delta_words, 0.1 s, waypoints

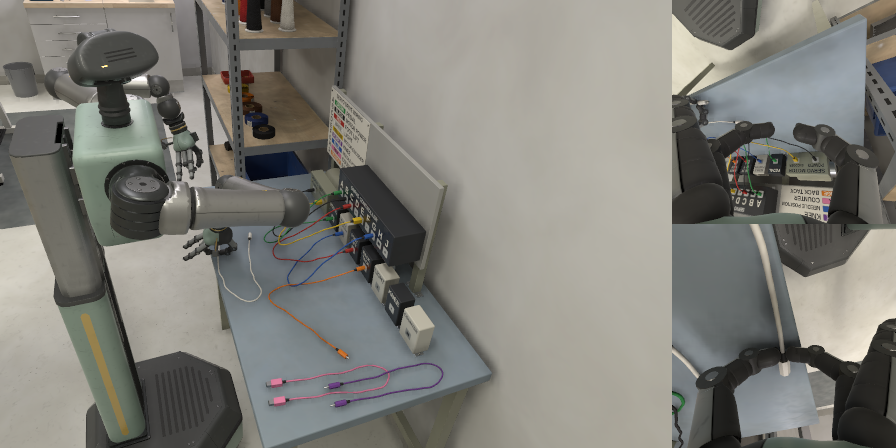R -321 1018 1192, -13 97 22, -98 -8 -19, 5, tips 0 -13 129, 23 100 131, 0 10 131, -23 102 129. L -444 866 1488, 36 92 -14, 15 9 98, 18, tips 0 19 129, 23 -101 131, 0 -17 130, -23 -96 135. Base. Camera 1020, 4 59 81, 100 -8 0

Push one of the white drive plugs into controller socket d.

R right 0 cw 1 close 5t500502500i500503498m500496500r500500500 L away 1t500499499i500497497m500500500r500495496 B500500500
